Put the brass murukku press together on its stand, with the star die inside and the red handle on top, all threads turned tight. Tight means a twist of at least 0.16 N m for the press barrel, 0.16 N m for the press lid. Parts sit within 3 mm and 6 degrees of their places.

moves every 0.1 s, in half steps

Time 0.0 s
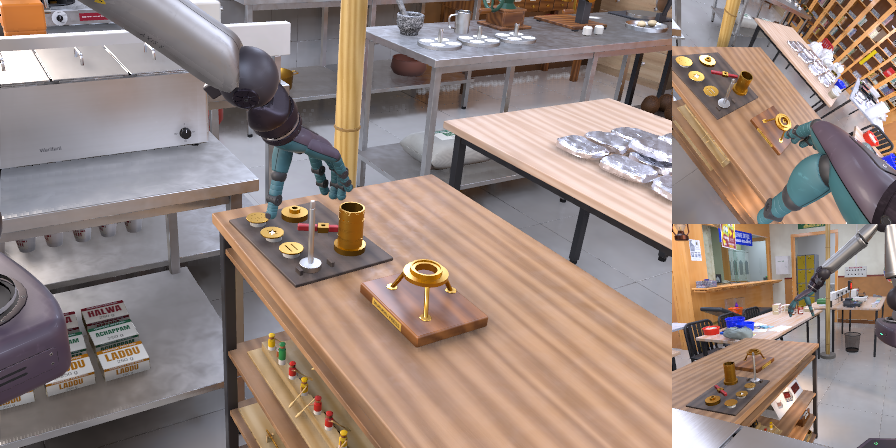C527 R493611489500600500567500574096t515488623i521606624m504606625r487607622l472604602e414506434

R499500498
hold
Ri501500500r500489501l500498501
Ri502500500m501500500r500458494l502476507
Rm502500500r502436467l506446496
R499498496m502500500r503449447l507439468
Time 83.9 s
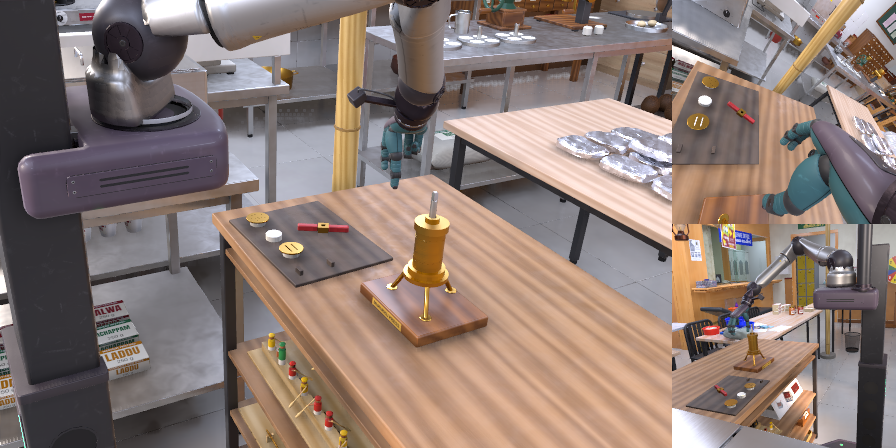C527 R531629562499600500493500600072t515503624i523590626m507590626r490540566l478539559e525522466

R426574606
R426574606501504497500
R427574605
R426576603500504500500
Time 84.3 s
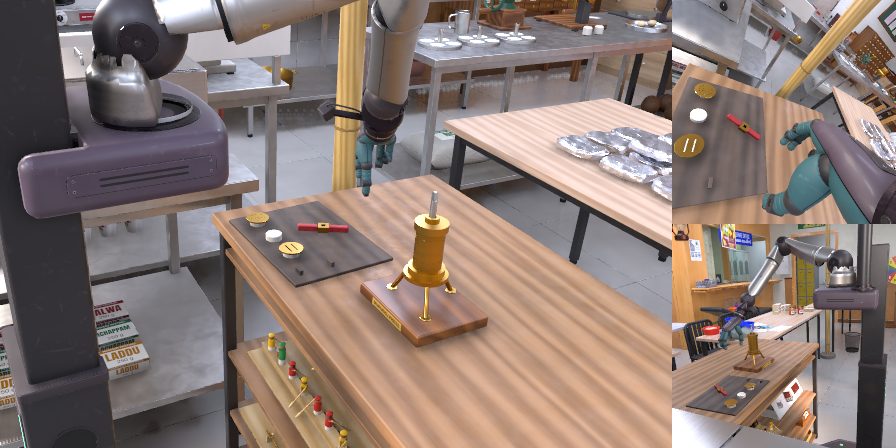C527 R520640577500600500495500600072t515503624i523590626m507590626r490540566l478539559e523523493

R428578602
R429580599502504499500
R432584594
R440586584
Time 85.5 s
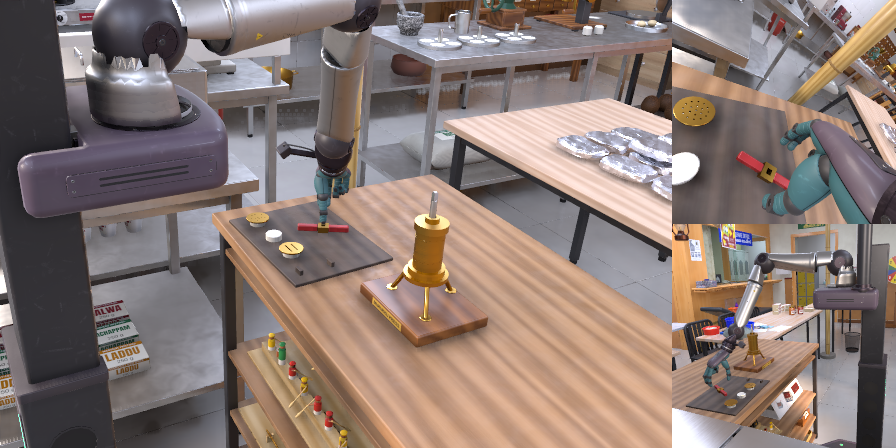C527 R500671607500600500499500600072t515503624i523590626m507590626r490540566l478539559e507545532

R501498497
hold
hold
R502498496
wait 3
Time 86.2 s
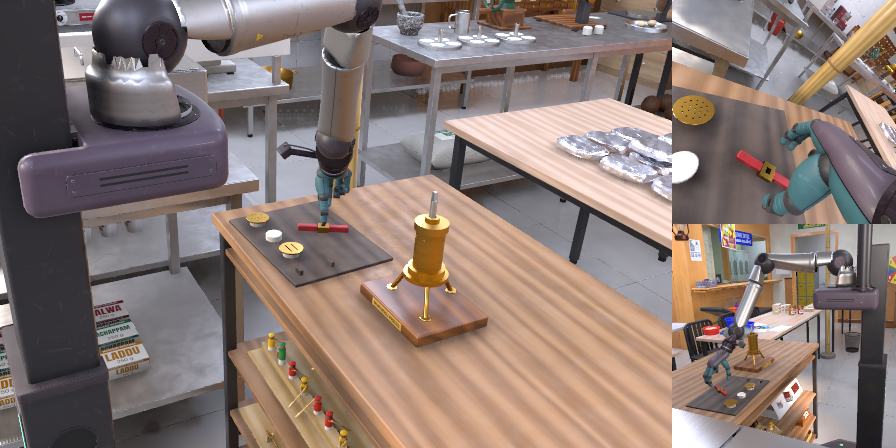C527 R501671607500600500499500600072t515503624i523590626m507590626r490540566l478539559e507545531

R498518497t500505500i500496500m500495500
R498540497t500512500i500489500m500488500
R497554495t500512500i500489500m500488500
R498554497t500511500i500489500m500488500
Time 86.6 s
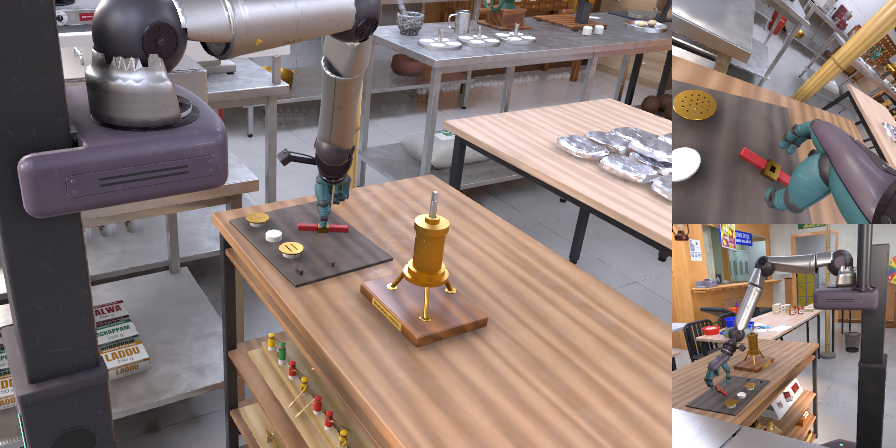C527 R500676606500600500499500600053t515513624i523581626m507580626r490540566l478539559e507550531

R499536496t500508500i500495500m500494500
Rt500502500i500495500m500496500
Rt500503500
Rm500497499
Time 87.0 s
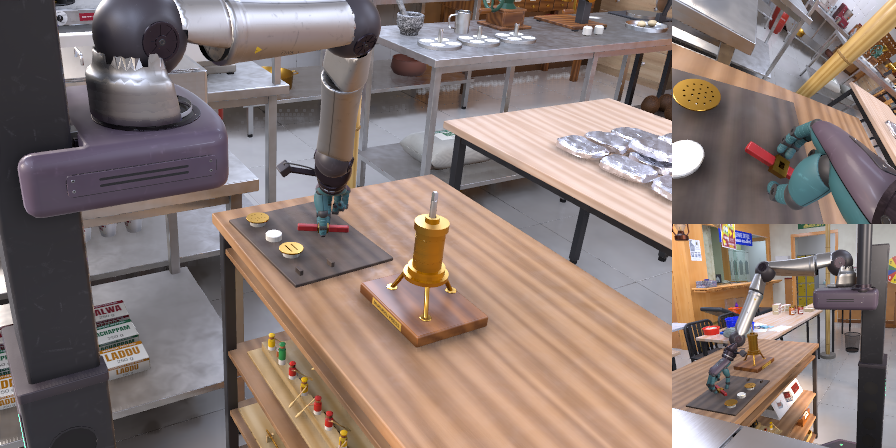C527 R500681606500600500499500600040t515519624i523574626m507573626r490540566l478539559e508555531

R499498498t500508499i500495499m500495499r500500498l501500498
Rt500501500i500499500m499500500r500500501l501500500
Rm500502500r500500501
hold
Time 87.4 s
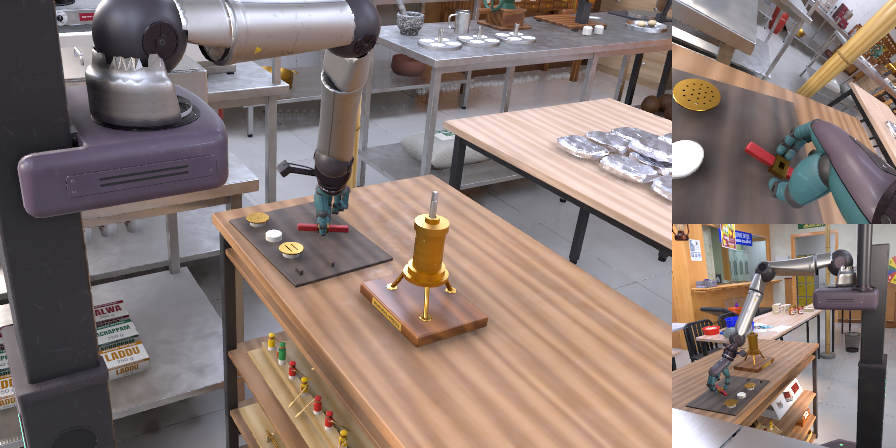C527 R500681606500600500499500600035t515522624i523572625m506572625r490540566l479539559e507555531

R499498498m500501500
hold
R497498499
hold
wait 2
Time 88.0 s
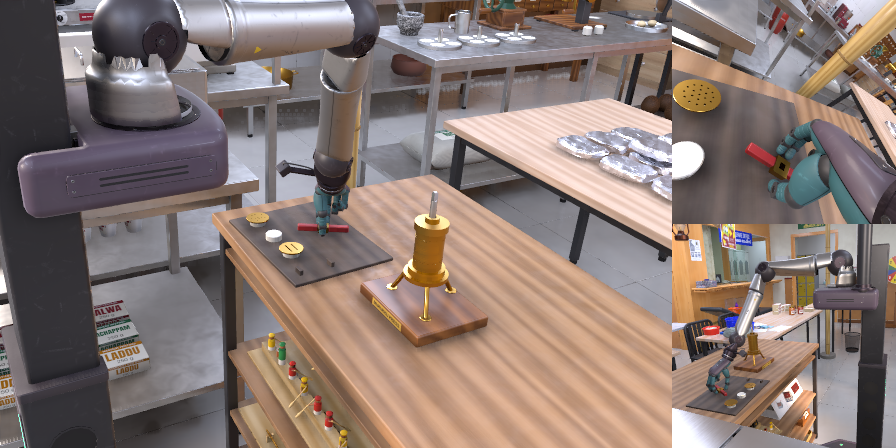C527 R500681607500600500499500600037t515521624i523572626m506573625r490540566l479539559e507555531

R501498497t500505500i500495500m500495500
hold
Rt500505500i500494500m500495500
Rt500505500i500494500m500495500
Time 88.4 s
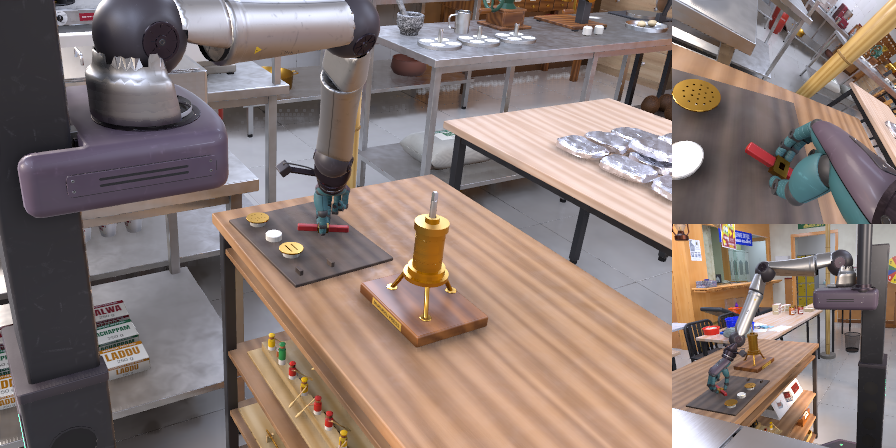C527 R500681606500600500499500600026t515526624i523567626m506568625r490540566l479539559e507555531

Rt500504500i500494500m500495500
Rt500504500i500494500m500495500
Rt499500500i500499500m500495500
Rt500505499i500497499m500499500r500500499
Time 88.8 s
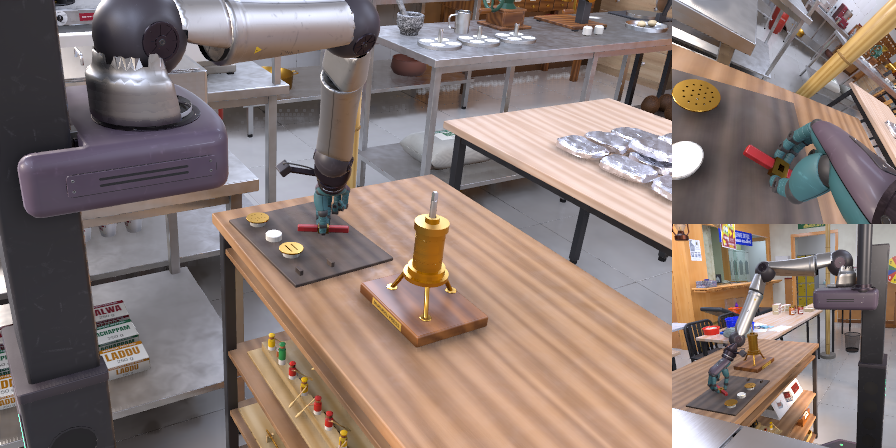C527 R500681607500600500499500600022t515527625i524563626m506563626r490540566l479539559e507555531

Rt501510497i499496498m500498498r500500497l500500498
Rt501511497
Rt501511497i499494498m500496498r500500497l501500497
Rr500500497
R501492497t501509498r500500497l501500498
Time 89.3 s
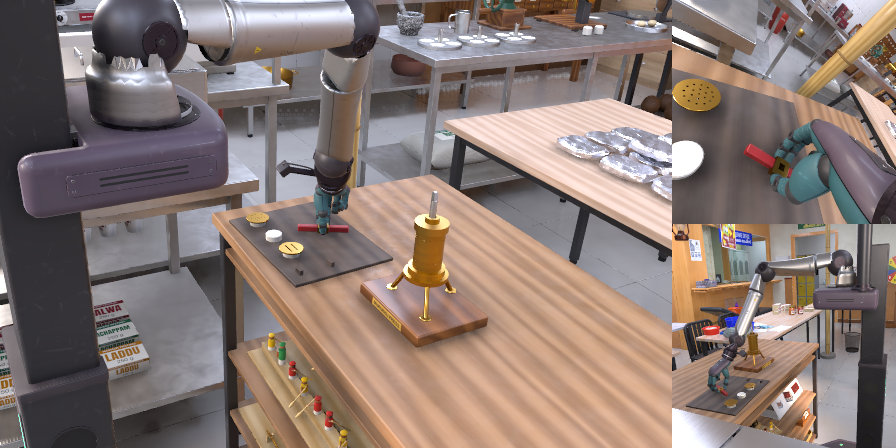C527 R500681606500600500499500600020t515529624i524563625m506564625r490540562l479540556e507555531

R501476494500498500500r500500497l500500498
R504454488500494500500
R514428474501480502500r500501497l500500498
R525408458501466502500
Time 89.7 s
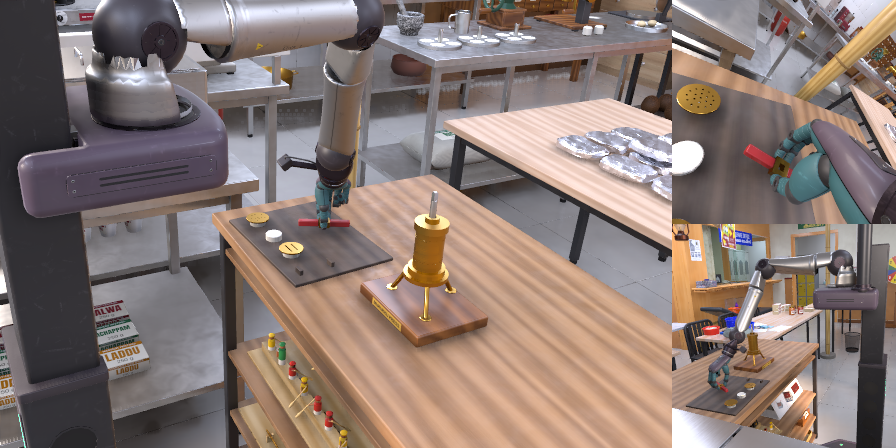C527 R501675605500600500495500600020t515529624i524563625m506564625r490540559l479540554e510550528

R541398438501452502500r500501498l500501498
R552394426500442500500e587520319
R560396416502434499500t501510498r500501498l500501498
R561400410502426499500
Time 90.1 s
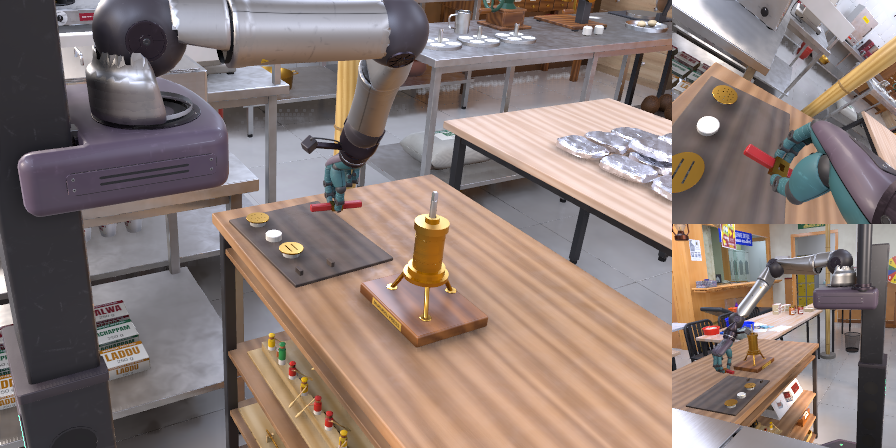C527 R508659595500600499467501594020t515528624i524563625m506564625r490541557l478541552e524551502

R562406405501422502500
R564410404501418502500r499502499l500501499
R565412402499416503500
R564414401499414503500
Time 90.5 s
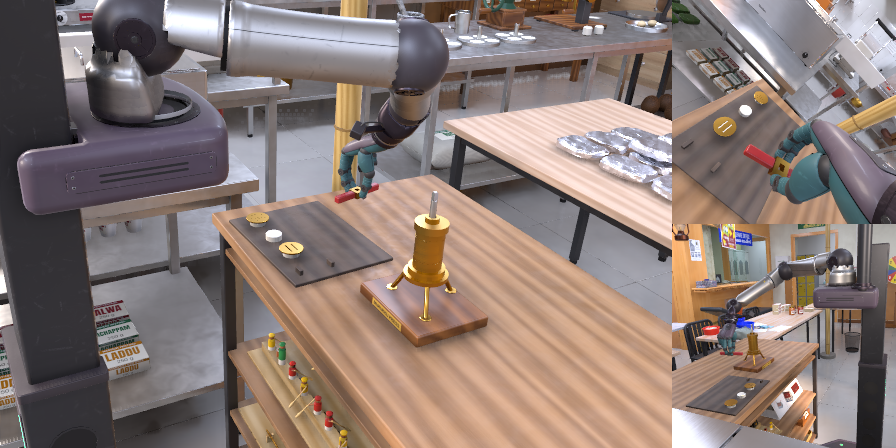C527 R518645580501600500430501571020t515528625i524563625m506564625r490543556l478542551e528555484

R564414401499412503500
R564414401499412503500
R564414401499412503500
R564414401498414501500
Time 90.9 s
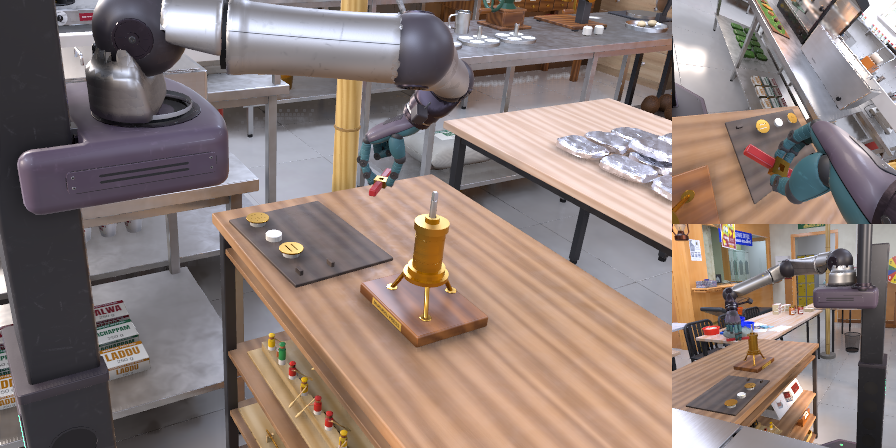C527 R529632564501600501405500530020t515528625i524563625m506564625r490543556l478542551e529551481

R563416399498418501500
R563416399498420501500
R565422398498426501500
R565432398498432501500
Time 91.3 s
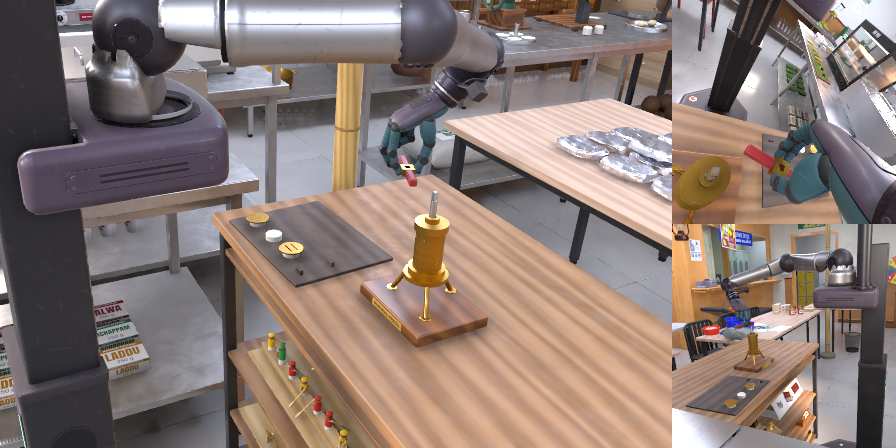C527 R540619549500600501401500486020t515528625i524563625m506564625r490543556l478542551e529543480

R562458405498442501500
R554486415498450501500
R537518440498464501500
R520536465497474499500
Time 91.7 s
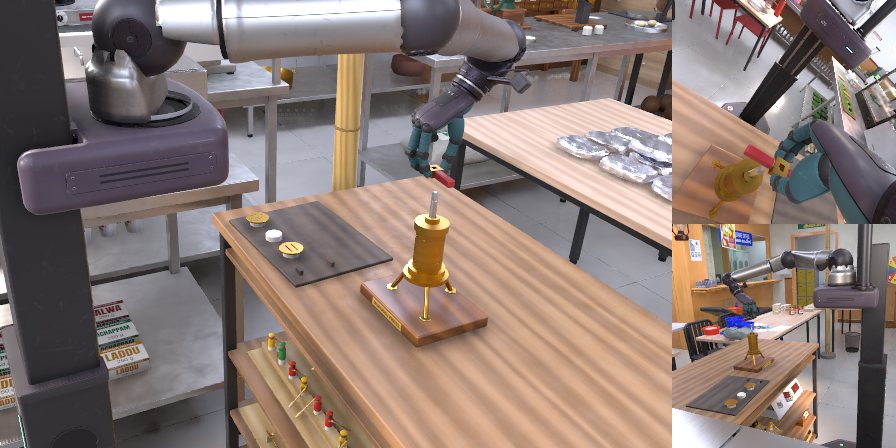C527 R548614536500600501408500460020t515528625i524563625m506564625r490543556l478542551e529540477

R507532486
R501520494
R498506497500498500500
hold
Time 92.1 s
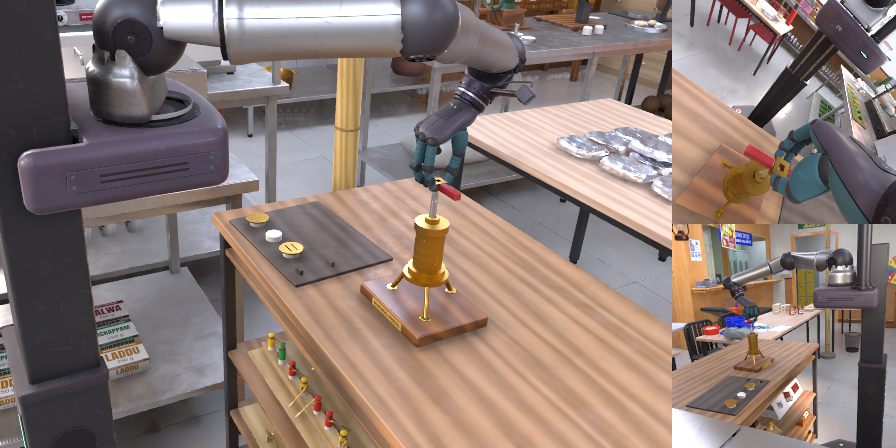C527 R550619533500600500412500452020t515528625i524563625m506564625r490543556l478542551e529542478

hold
hold
R497500499500502500500
R496502501500506500500
R496506501
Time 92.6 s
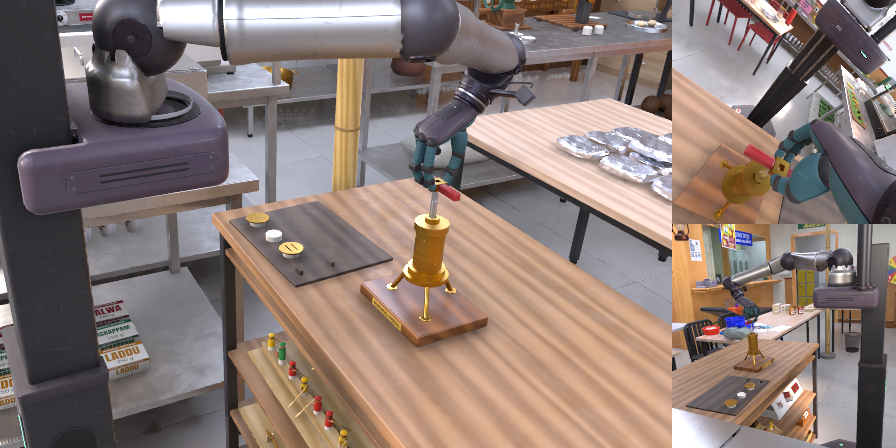C527 R550619533500600500412500453020t515528625i524563625m506564625r490543556l478542551e529542478

R496508498
R496510498
R499512498
R497512499
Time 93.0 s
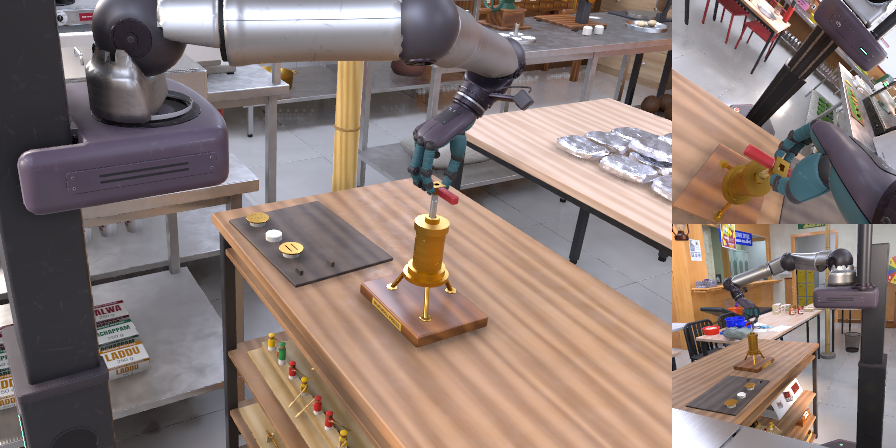C527 R550621533500600500411500455020t515528625i524563625m506564625r490543556l478542551e529543478

R497512499
R497512499t502510497i499494499
R499512498
R499512498
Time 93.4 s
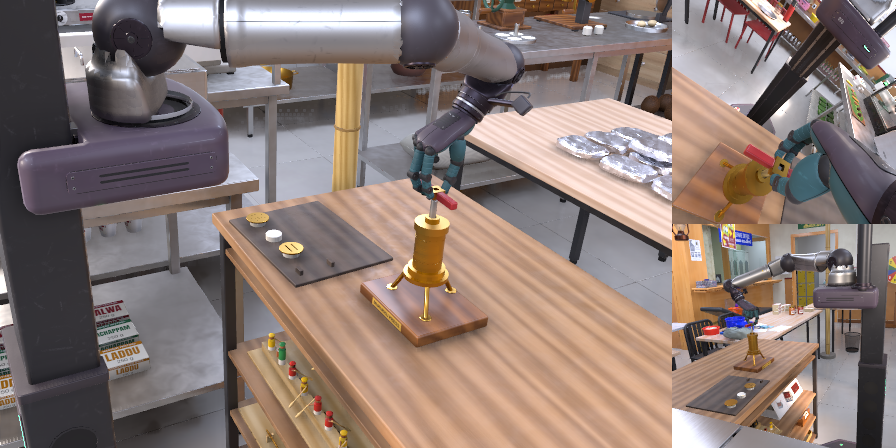C527 R550623533500600500411500455020t516529624i524563626m506564625r490543556l478542551e529544478

R499512498
hold
R499504498
hold
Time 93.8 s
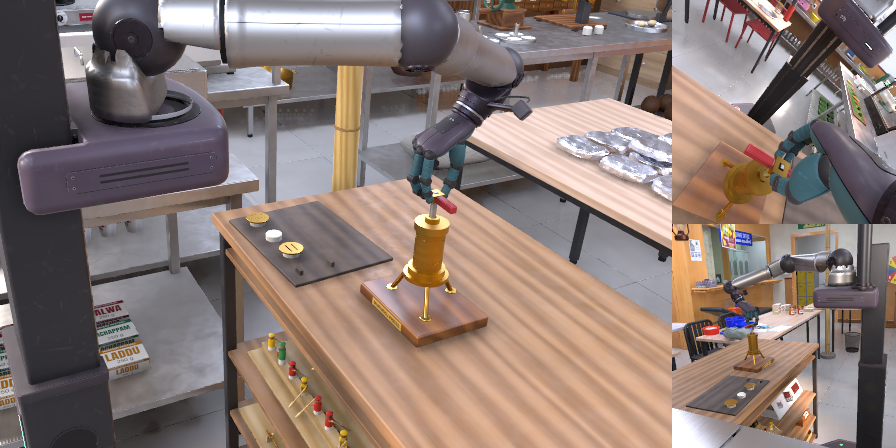C527 R550625533500600500411500455020t516529624i524563626m506564625r490543556l478542551e529545479

hold
Rt501505499i500497499m500498499
Rt500499500i500499500m500499500
Rt500498500i500502500m500502500
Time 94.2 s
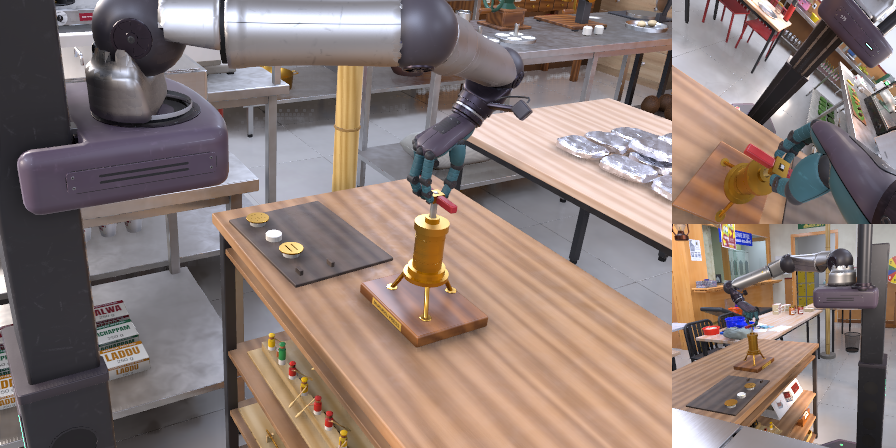C527 R550625533500600500411500454022t516527624i524564626m506564625r490543556l478542551e529545479

Rt500496500i500505500m500505500
Rt500490500i500513499m500511500r500499502l500499501
Rt500490500i500513499m500511500r501497503l501497503
Ri500509499r500498506l500499504
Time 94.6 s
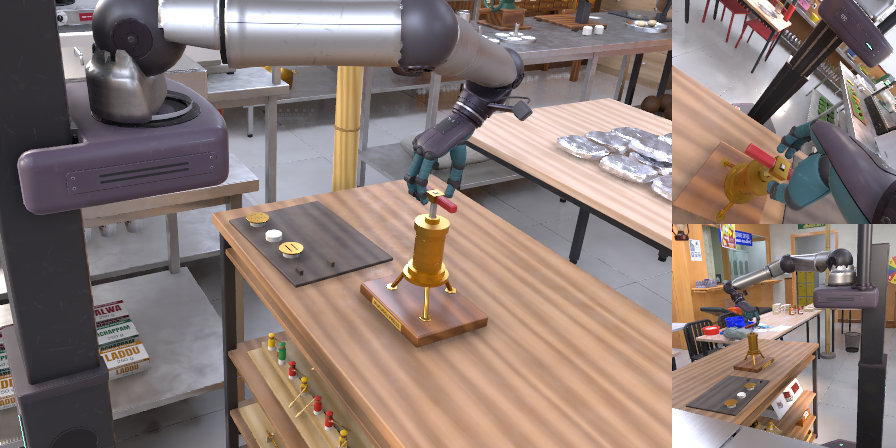C527 R550625533500600500411500455043t516518624i524576625m506575625r490541558l478540553e529545479

Rt499497500i500503500r500499504l501499503
Rl501499506
Ri500499500r500500502
R497490495r500500502
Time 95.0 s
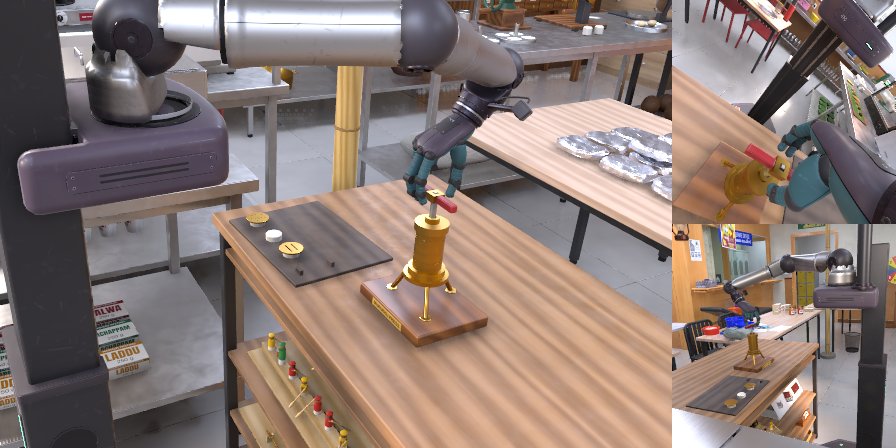C527 R550625533500600500411500455046t515516624i524577625m506577625r490540562l479539558e529545479

R496472491r500500502
R494452473r500500502
R493440449r500500502
R493440423r500500502
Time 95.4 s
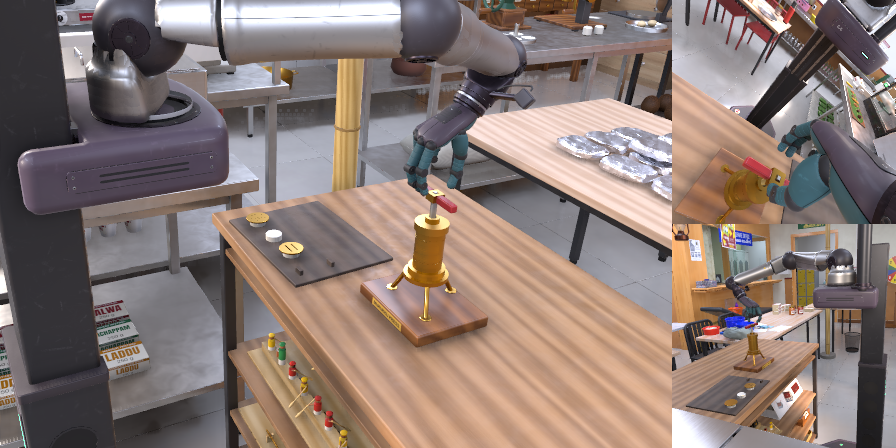C527 R549618529500600500411500454046t515516624i524577625m506577625r490540565l479539559e529541475

R492446407e487438418
R490458401r500500501e484438420
R491470406e482448428
R491480417e483464437
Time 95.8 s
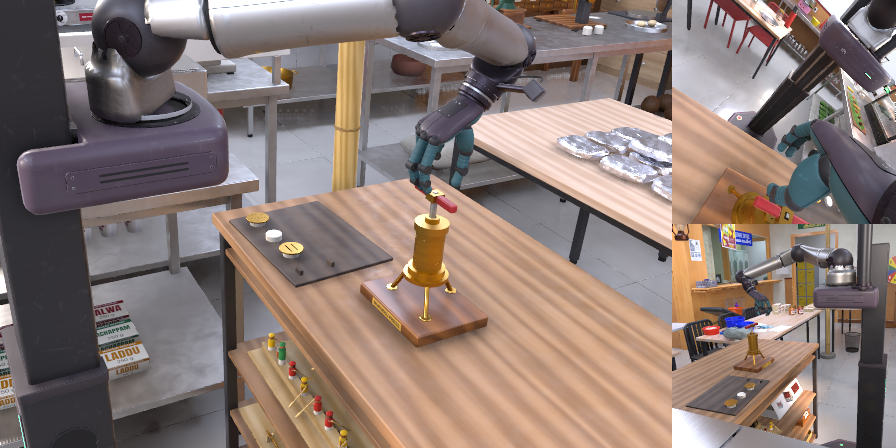C527 R548611513500600500411500454046t515516624i524577625m506577625r490540566l479539559e527531461

R492488433
R494492454
R497496473
hold
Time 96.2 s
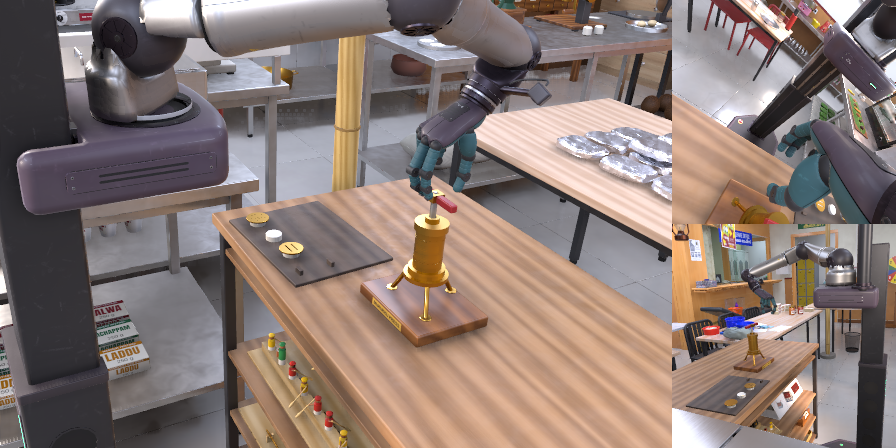C527 R548610506500600500411500455046t515516624i524577625m506577625r490540566l479539559e525528454

R498498497
hold
hold
hold
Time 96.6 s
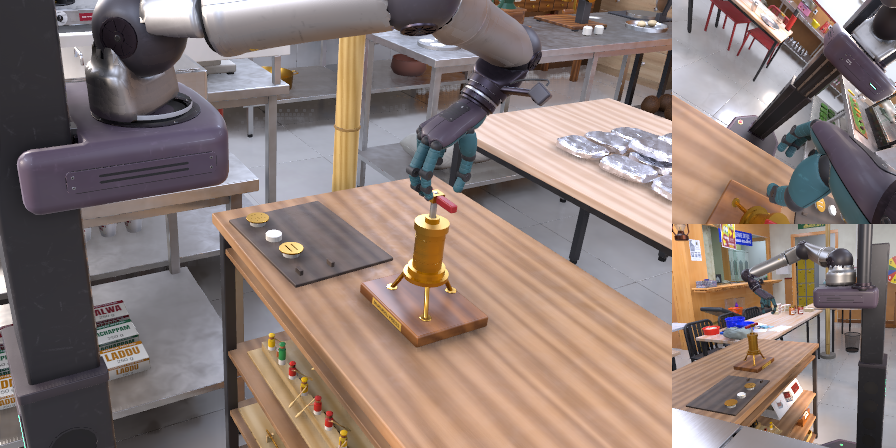C527 R548610506500600500411500455046t515516624i524577625m506577625r490540566l479539559e525528454

hold
hold
hold
hold
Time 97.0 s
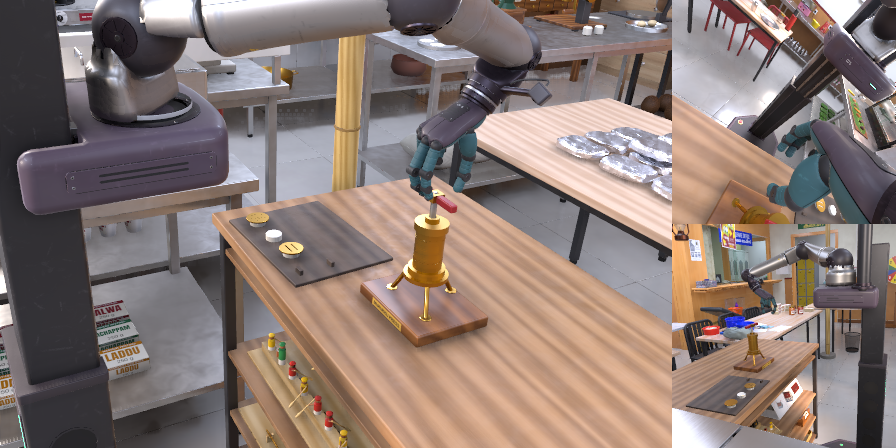C527 R548610506500600500411500455046t515516624i524577625m506577625r490540566l479539559e525528454

done
